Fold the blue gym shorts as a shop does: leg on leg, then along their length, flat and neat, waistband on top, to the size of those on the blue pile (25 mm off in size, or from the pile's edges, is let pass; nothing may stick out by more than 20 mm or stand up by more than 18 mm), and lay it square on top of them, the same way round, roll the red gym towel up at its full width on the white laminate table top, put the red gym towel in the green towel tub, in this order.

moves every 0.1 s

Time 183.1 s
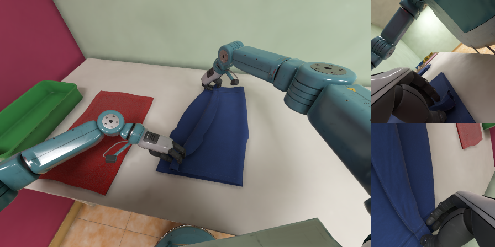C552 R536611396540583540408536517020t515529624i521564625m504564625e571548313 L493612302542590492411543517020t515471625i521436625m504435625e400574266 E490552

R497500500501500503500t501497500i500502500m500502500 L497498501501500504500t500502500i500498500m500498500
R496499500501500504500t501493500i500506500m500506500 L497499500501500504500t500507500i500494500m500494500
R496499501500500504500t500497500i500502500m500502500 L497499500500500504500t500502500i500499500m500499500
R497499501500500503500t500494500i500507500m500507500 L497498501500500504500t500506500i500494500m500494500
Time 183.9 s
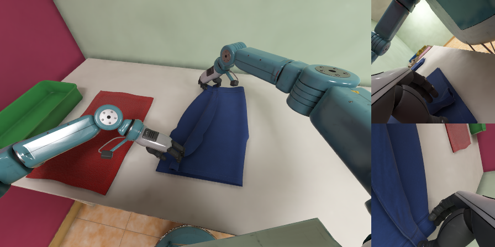C552 R533610396532585541405527518043t515518624i521576625m504576625e573549313 L489611303531595494407532518042t515482625i521424625m504425625e398569268 E490552

R499500500i500501500 Lm500498500
L500499500
hold
hold
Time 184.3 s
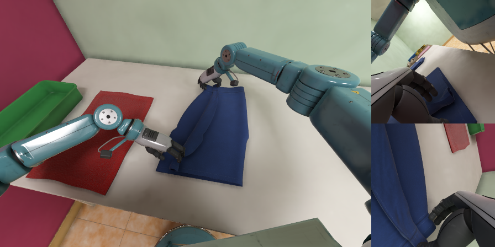C552 R533610396531586541405526518046t515517624i521577625m504578625e573549313 L489610303531595494407531518046t515484625i521422625m504423625e398569268 E490552

hold
R500498498500500501500t500498500i500501500m500501500 L502498501500501501500t500501500i500499500m500499500
R500495495500501502500t500497500i500503500m500503500 L503496502501501502500t500502500i500498500m500498500
R500491493499502504500t500496500i500504500m500503500 L506494504501501504500t500504500i500497500m500496500
R499489490499502506500i500502500 L508492506501502505500t500502500i500498500m500498500
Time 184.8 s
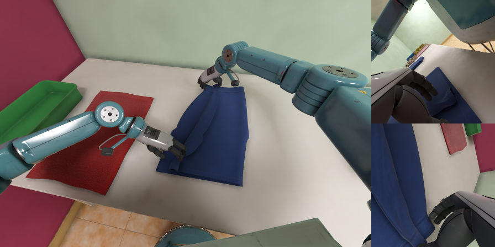C552 R533608394529587540405523519051t515514624i521580625m504580625e577548312 L490609304528596494406528519050t515485625i521421625m504421625e399568270 E490552

R499489487498502507500t500495500i500505500m500505500 L510490508502503506500t500506500i500495500m500495500
R499489485498503507500t500498500i500502500m500502500 L511491508502503506500t500502500i500498500m500498500
R498491483498503508500t500493500i500507500m500507500 L511492508502502506500t501507500i500493500m500493500
R498493482498503508500t500498500i500502500m500502500 L512494509502502507500t501502500i500498500m500498500
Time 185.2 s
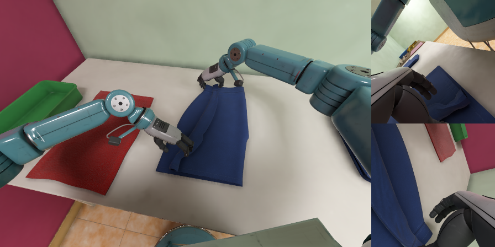C552 R532603388521590537403513523059t515510624i521584625m504584625e586547310 L494605307519598496405519523059t515490625i521416625m504416625e405563277 E490552

R499497480497503509500t500493500i500506500m500506500 L513497509502503507500t500507500i500493500m500494500
R499499479497504510500t500498500i500501500m500502500 L515499510502504507500t500503500i500498500m500498500
R498501476496504510500t500493500i500507500m500507500e523501489 L516501511502504508500t500508500i500493500m500493500
R498503474496504510500t500498500i500502500m500502500 L517502511502504508500t500503500i500497500m500497500
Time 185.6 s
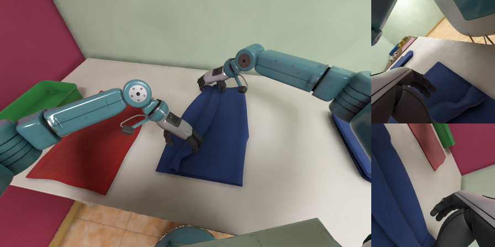C552 R531603379510594533404501528070t515505624i521589625m504590625e596548306 L500605312508600498405508529070t515496625i521411626m504411625e415559284 E490552

R498504474496504511500t501493500i500507500m500506500 L516503511502504507500t500507500i500493500m500492500
R498504477496504511500t501498500i500502500m500502500 L514503510502504507500t500503500i500497500m500496500
R499504484497503509500t500493500i500507500m500507500 L510503507502504506500t500508500i500492500m500492500
R500505491497502507500t500492500i500508500m500509500 L506504505502503505500t500507499i499495500m500493499
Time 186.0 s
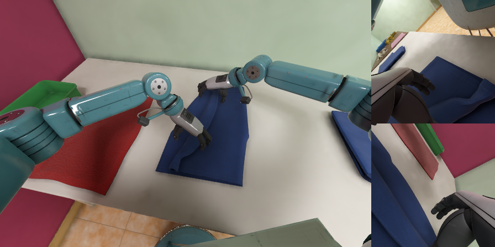C552 R530604369498596528406488533081t515499624i521595626m504595625e604550300 L505606316498600500406498535085t515503625i522403626m504403626e426556289 E490552

R499508495498501504500 L503507503i500495500m500494500e508496503
R499511498 L501510502500500501500
R499513499t500499500 L499511502
R499512499 L499511502t500501500
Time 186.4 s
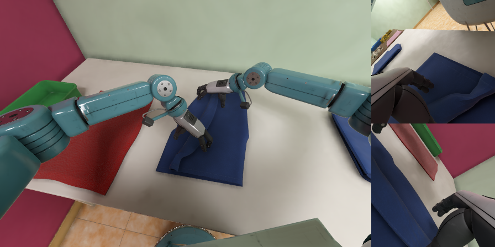C552 R529609368495596526407486534096t515492624i521602625m504602625e604553299 L506610317495600501407495536095t515508624i521398626m504397625e428556289 E490552

R498508500 L499508502
R497505501 L498505502
R493502503 L493502504
R489501504 L489501505
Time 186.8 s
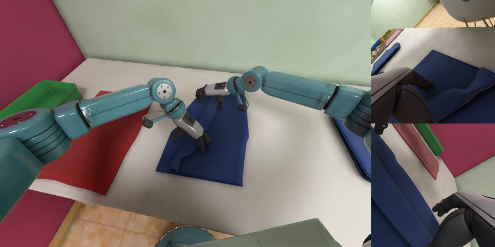C552 R528611368495596526407486534096t515491624i521602625m504602625e603554300 L505612318495600501407495536096t515509624i521398626m504397626e428558289 E490552

R486500506 L486500506
R486500506 L486500506
R487500506 L486500506
R488500506 L487500505
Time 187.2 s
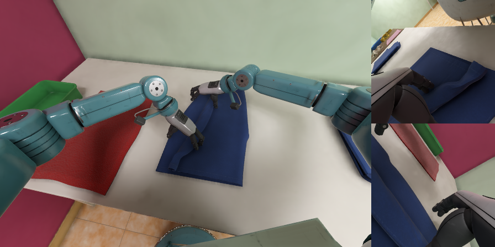C552 R522611370495596526407486534096t515491624i521602625m504602625e598555303 L499612321495600501407495535096t515509624i521398626m504397626e425558288 E490552

R488500505 L488500505
R488500505 L488500505
R488500505 L488500505
R489500506 L488500505
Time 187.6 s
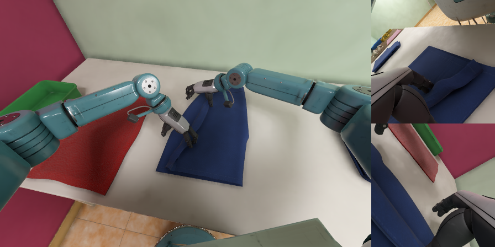C552 R517611373495596526407486534096t515491624i521602625m504602625e593555305 L494612323495600501407495535096t515509624i521398626m504397626e422558287 E490552

R488499505 L488500505
R489499505e489497505 L488500505
R488500505e489497505 L487500505
R489500505 L487500506
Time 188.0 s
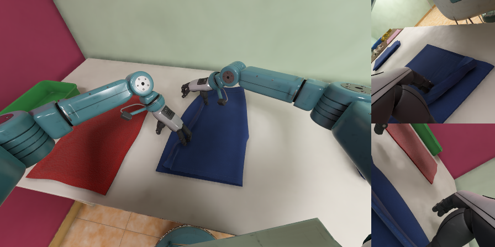C552 R512611375495596526407486534096t515491624i521602625m504603625e588555307 L488612325495600501407495536096t515509624i521398626m504397626e420558286 E490552

R488501505 L487501506
R488500506 L488500506
R489500505 L488500505
R489500505 L488500505
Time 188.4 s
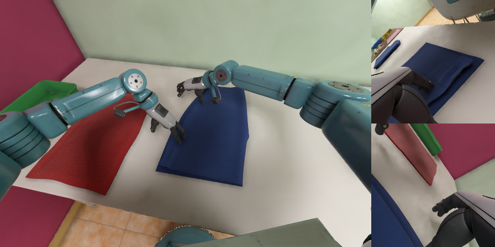C552 R507611377495597526407486534096t515491624i521602625m504603625e583555309 L483612327495600501407495536096t515509624i521398626m504397626e418557286 E490552

R489500505 L487500505
R488500505 L487500505e495496500
R488500505 L487500505
R489500505 L488500506
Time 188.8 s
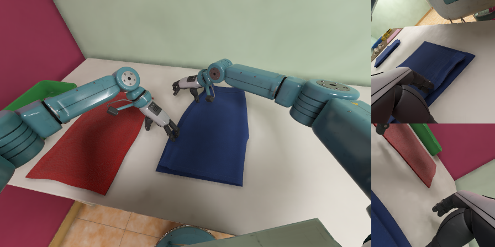C552 R502611379495596526407486534096t515491624i521602625m504603625e577556310 L478612329495600501407495536096t515509624i521398626m504397626e416556285 E490552

R490500505 L489500505
R491500504 L490500504
R493500503 L492500503
R496499502 L495500502
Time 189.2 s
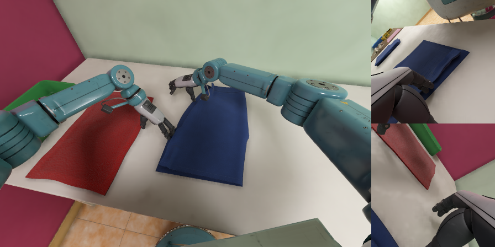C552 R498611381495596526407486534096t515491624i521602625m504603625e572556311 L473612331495600501407495535096t515509624i521398626m504397626e415556285 E490552

R498500501 L498500501
R499500501
hold
L500500500
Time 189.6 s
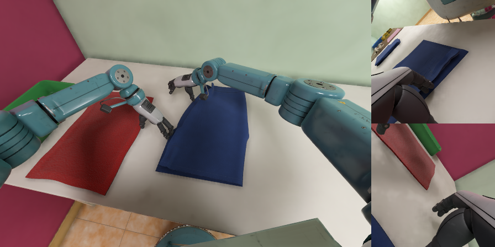C552 R498611381495596526407486534096t515491624i521602625m504603625e571556311 L473612331495600501407495535096t515509624i521398626m504397626e415556285 E490552

R501499500t500501500i500499500m500499500 Lt500499501m500502500
R505496501501500500500t500503501 L501497496t500495501m500501500
R509491502502500500500t500510502i500496501m500496500 L503494492500499500500t500489502i499503501m500502500
R515486503503501500500t500503500i500497500 L505491488500498501500t500497500i500503500m500503500
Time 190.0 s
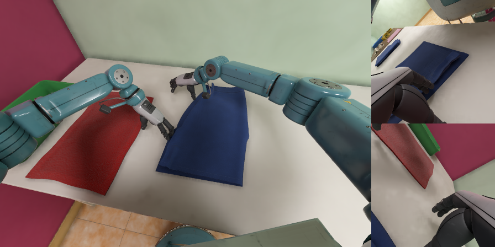C552 R500608382495596528407485534087t515498626i521599626m504600625e574555311 L473610329495600501406495535088t515503625i521400626m504399625e413556284 E490552

R520482504503501500500t500506501i500494501 L507489484500497501500t500499500i500505500m500505500
R525481506504501500500t500496499i500501499m500498500 L509488480500497500500i500505499
R528481507505500500500t500501499i500498499m500495500e524489496 L509488478500497500500t500498500i500503499m500505500
R529485508506500500500t500500499m500495500 L510490478500497501500t500494499i500503498m500505500
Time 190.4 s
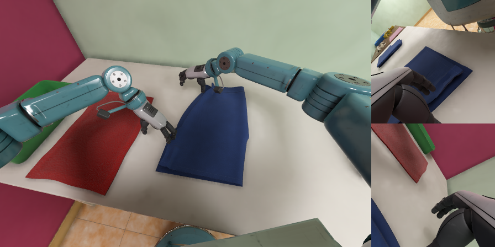C552 R511600385495594534408483534083t515498625i521596625m504596625e583552310 L477606321494600501405494530080t515501625i521408626m504405625e408554282 E490552

R529490509506501500500t500504499i500494500m500495500 L511493479500496501500t500493499i500505499m500505500e491494497
R530496511506501500500i500495500m500495500 L513497479500496500500t500494499i500502499m500505500
R532500512506501500500t500506500i500495500m500495500 L514500478500497500500t500498500i500503500m500505500
R534505514507501500500t500505500i500495500m500495500 L515504477500497501500t500497500i500504500m500505500
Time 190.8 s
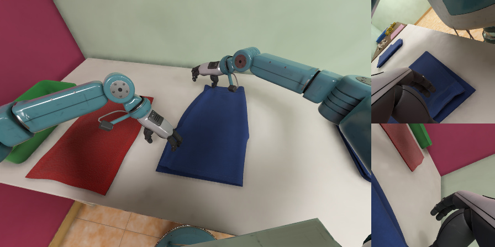C552 R524599390496590543408480534071t515503624i521590625m504590625e591551307 L483604311493600501404492525068t515495625i521412626m504411625e405553281 E490552

R535508516508501500500t500508500i500495500m500495500 L516506477500497501500t500496500i500505500m500505500
R533511516508501500500t500505500i500495500m500495500 L516507479501496500500t500497500i500504500m500505500
R528511514508501500500t500504500i500495500m500495500 L514508481501496500500t500497500i500505500m500505500
R520511510507501499500t500504500i500495500m500495500 L509508487500497500500t500496500i500505500m500505500
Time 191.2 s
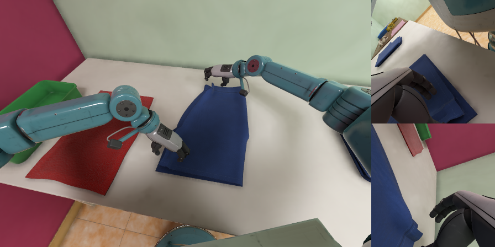C552 R537603397496585553409476532059t515509624i521583625m504583625e595556304 L489608303492600502402491520058t515491625i521418626m504417626e405555280 E490552

R511511506505501499500t500504500i500495500m500495500 L505508492m500504500
R504513504503501500500t500504500 L501508496500499500500t500496500
R501513502t500508500i500495500m500497500 L499508498t500499500i500502500
R500513501t500501500i500499500m500499500 L498508499t501493499i500506499m500503499
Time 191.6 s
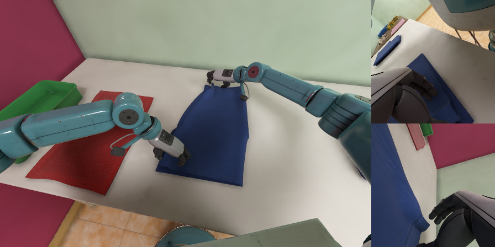C552 R539608398497583556409475532047t515516624i521578625m504579625e595560303 L489611301491600502402491518051t515487625i521421625m504421625e405557280 E490552

R500511501t499500500i500501500 L497507500t500499500i500501500m500501500
R499509501t500498500m500501500 L497505500i500498500m500499500
R497505501i500501500 L496503500t500501500
R494503501 L494502501m500499500
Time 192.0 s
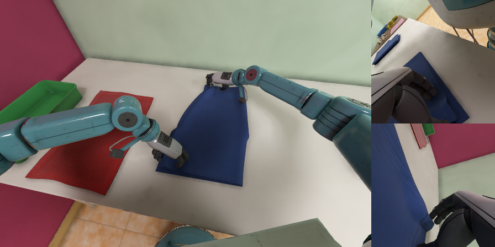C552 R538611399497583556409475532050t515514624i521579625m504579625e593562303 L488613301491600502402491518050t515486624i521421625m504420625e404558279 E490552

R490502502e493497504 L492501501
R486501503 L490501502
R485500503 L489501502
R487502502 L490501502
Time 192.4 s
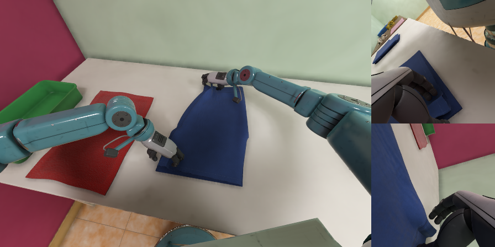C552 R533612400497583556409475532051t515514624i521579625m504580625e589561305 L484613302492600502402491518050t515485624i521420625m504420625e402558277 E490552

R488501502t500501500 L491500501
R489501502 L491500501e494495497
R490500502t501501500 L491501501
R490500502 L492501501m500501500
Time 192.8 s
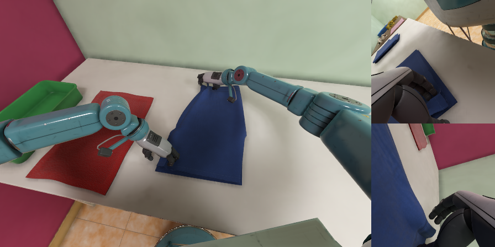C552 R528612401497583556409475532051t514514624i521579625m504580625e585561306 L480614302492600502402491518050t515485624i521420625m504420625e399557276 E490552

R491501502 L492501501
R491501502t501502500 L492500501
R491501502 L492501501i501501500
R491501502 L492501501
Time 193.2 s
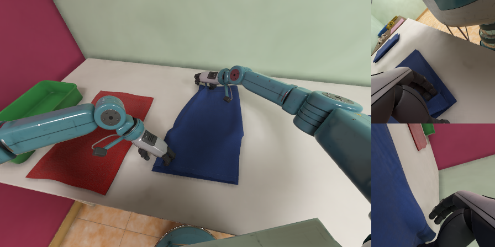C552 R525612401497583556409475532050t515514624i521579625m504580625e582561307 L477614303492600502402492519050t515485624i521420625m504420625e397557274 E490552

R491501502 L491501501
R492501502t502501500 L491500501
R492501501 L492500501
R492501501 L492501502i500501500
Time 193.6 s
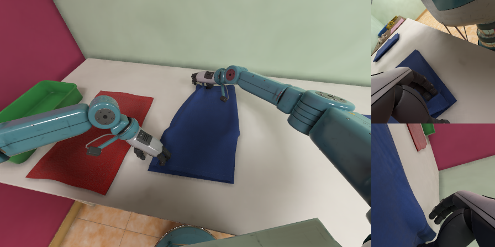C552 R521612402497583556409475532050t515514624i521579625m504580625e579561308 L473614303492600502402491519050t515485624i522421625m504420625e395557272 E490552

R492500502t502501500 L491501502
R492498501 L491499502
R492495501 L491496502i499501500
R493488500 L491490502
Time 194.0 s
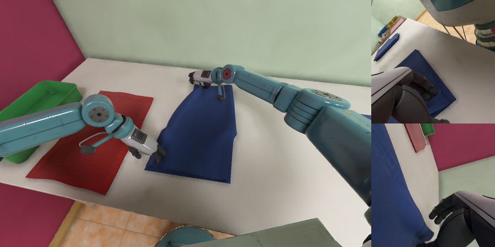C552 R518611402497583556409475532050t516515624i521579625m504580625e577561309 L470613304492600502402491518049t515485624i521421625m504421625e393556270 E490552

R493482498 L491485502
R494480497t499500500 L492484501i500499500
R494481497e506486503 L493485501
R496486498t499499500e505488503 L495488501
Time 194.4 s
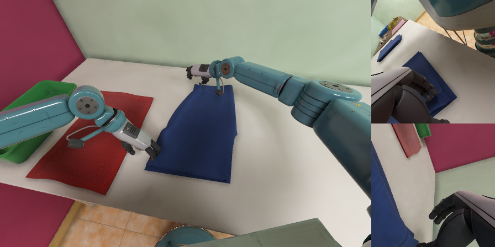C552 R515603401497583556409475532049t515515624i521579625m504580625e579556310 L466606304492600502402491518049t515485624i521421625m504421625e391553269 E490552

R498490499 L496491501
R499495499
hold
L500500500
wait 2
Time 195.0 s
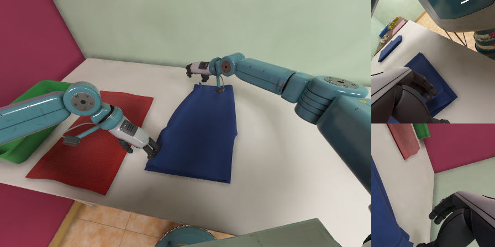C552 R515601401497583556409475532050t515514624i521579625m504580625e580554310 L466604304491600502402491518049t515485624i521421625m504421625e390552269 E490552

R500502501
R501505502
R502508502
R503509503
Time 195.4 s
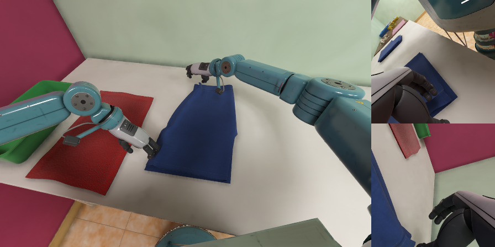C552 R515603401497583556409475532050t515514624i521579625m504580625e579555310 L466604304491600502402491518049t515485624i521421625m504421625e390552269 E490552

R502510503
R500509502
R496507501
R493506501
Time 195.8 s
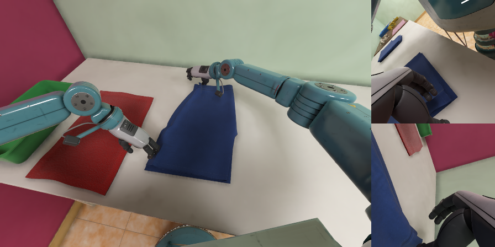C552 R515606402497583556409475532050t515514624i521579625m504580625e576557310 L466604304491600502402491518049t515485624i521421625m504421625e390552269 E490552

R492506502500500499500
R492506502
R492506501
R493506501
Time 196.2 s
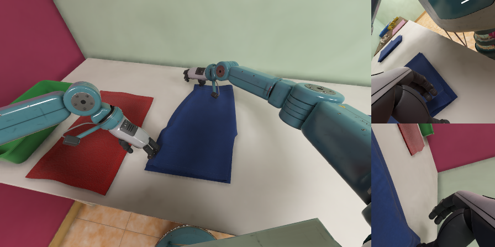C552 R512609403498583556409476532050t515514624i521579625m504580625e572558310 L466604304491600502402491518049t515485624i521421625m504421625e390552269 E490552

R493506502
R494506501
R495506501
R497505501
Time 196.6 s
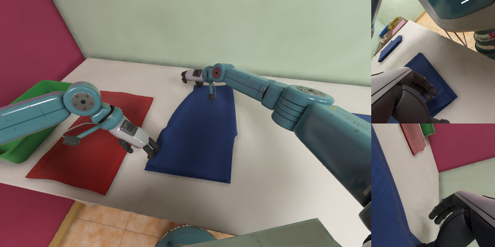C552 R509611403498583556409476532050t515514624i521579625m504580625e568560310 L466604304491600502402491518049t515485624i521421625m504421625e390552269 E490552

R498504500
R499503499
Rt501501500
hold
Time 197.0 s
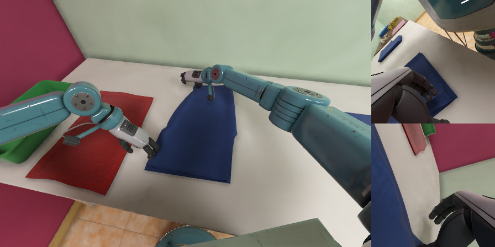C552 R509612403498583556409476532051t514514624i521579625m504580625e567560310 L466604305491600502402491518049t515485624i521421625m504421625e390552269 E490552

hold
hold
hold
Rt503502500
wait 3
R500496500499500501500t503501500 L500497503500498499500i500501500
R501491499 L501494505499496497500t500499500i500502500m500501500
R502483497498501501500t503501501 L501490508499493494500t500496500
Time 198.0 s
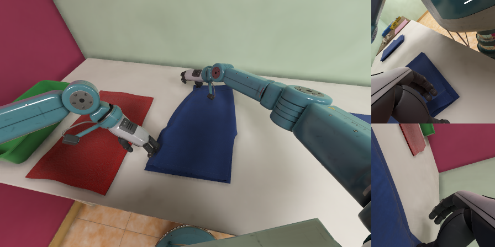C552 R509611403497583555409475532050t516515624i521579625m504580625e568559311 L466603305493600501401493516049t515485624i521421625m504421625e390551269 E490552

R504479495498502501500 L502488511499490492500t500498500i500502500m500502500
R507476494496504502500t499500500 L503487513499487493500t500496500i500503500
R510479491494507503500t498501500i500499500e522480501 L503488513499485494500t499500500i500501500e496495497
R513480489493511505500t498500499m500499500 L503489513499483497500
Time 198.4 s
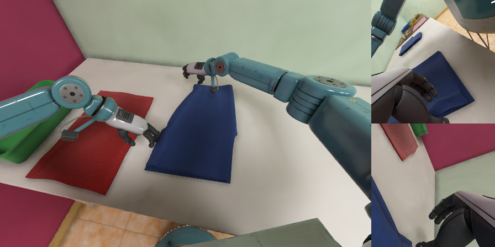C552 R511603401498586552411475538049t517515625i521579625m504580625e576553311 L467598310502600499400502501044t516482624i521424625m504423625e388551267 E490552

R515481487492514506500m500499500 L504490512500482500500
R518483485491515506500 L505491513500481501500t500501500
R521485484491515506500 L504492512500481502500
R523486482491515507500t500504500i500497500m500499500 L504493512500482502500
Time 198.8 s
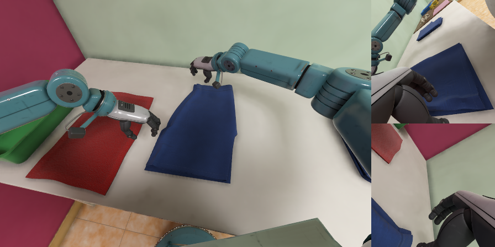C552 R518595395501591542422474557048t515515624i521578625m504579625e588548309 L469594315503600499403503474045t515483624i521424625m504423625e388548268 E490552

R524488481491515507500t500501500i500498500m500498500 L504493512500482501500
R524490481491515506500t500504500i500497500 L504493513500482501500
R523492481490515506500t500500501i500499500 L504494513500482502500
R522494481491516505500i500501500 L505494513500482501500
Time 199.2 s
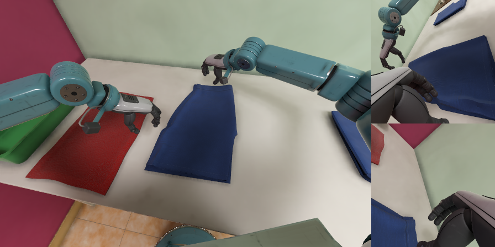C552 R530590385499596528442477578043t516518624i521576625m504577625e598547305 L470591321500600500415500447045t515483624i521424625m504423625e389545270 E490552

R521495482492517503500t500499500i500501500 L505494514500482500500t500499500i500501500e507493508
R521495481493517502500 L504494514500483500500i501500500
R521495480493517502500i500499500m500499500e514492492 L505495514500483500500
R522496480492517502500 L505495515501482500500m500501500
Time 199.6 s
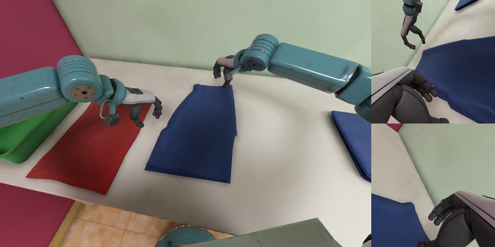C552 R538588378501598519461483590044t515517624i521576625m504577625e605545301 L472589327500600499429500429044t515483624i521424625m504423625e393543274 E490552

R521496480492517502500 L505495516501482500500
R521497479493516502500 L505496516500483500500i499500500
R521497479493516502500t500501500 L506496515500483500500
R520498481493515502500 L506497514500485500500i500501500
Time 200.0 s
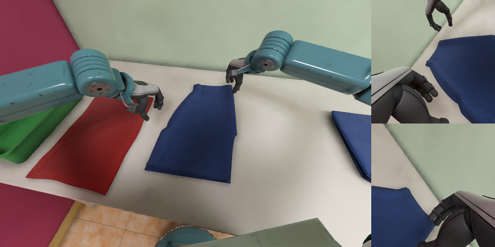C552 R548587367501600507488493599043t515517624i521576625m504576625e610543297 L475587334500600500453500412044t515482624i521424625m504424625e398543278 E490552

R517499483494513501500 L505497513500487501500i500501500
R513500487495510501500 L503498510500490501500
R509500491497507501500 L502499507500493500500
R505500495
